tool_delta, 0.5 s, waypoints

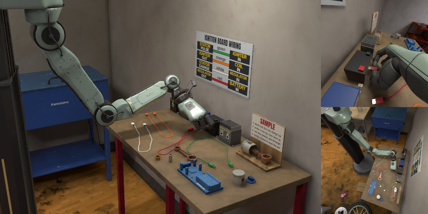R 205 706 1616, 39 91 15, 40 -2 -92, 0, tips 23 43 128, 31 70 130, 8 55 76, -13 52 67. Base. Camera 734, 0 35 94, 100 0 0

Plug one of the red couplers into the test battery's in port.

R509497503500500500500t504520489i498480487m500500500r500499500 B500500500
